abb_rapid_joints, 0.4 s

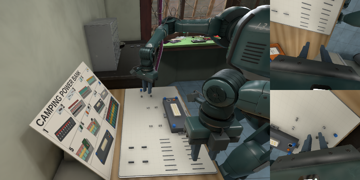R joints 91 37 -107 98 -91 74 17, 465 -159 69, 0 1 -100, 70 -72 0, 24. L joints 97 73 -101 125 -90 85 -39, 360 297 137, 0 -1 -100, -100 1 0, 37. Torso joints 345. Base. Camera 530 539 499, 0 -86 -52, -100 3 -5
T_ROB_R: MoveAbsJ [91.0,37.5,-106.5,98.3,-91.3,73.9,16.7], vmax, fine, tool0;
T_ROB_R: g_MoveTo 23.9;
T_ROB_L: MoveAbsJ [97.2,73.2,-101.1,124.8,-90.4,85.1,-39.2], vmax, fine, tool0;
T_ROB_L: g_MoveTo 37.0;
Set_torso [345.2];
Set_base [0.0,0.0,0.0];

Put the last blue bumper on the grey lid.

T_ROB_R: MoveAbsJ [90.3,45.2,-106.3,92.1,-90.3,74.0,3.1], vmax, fine, tool0;
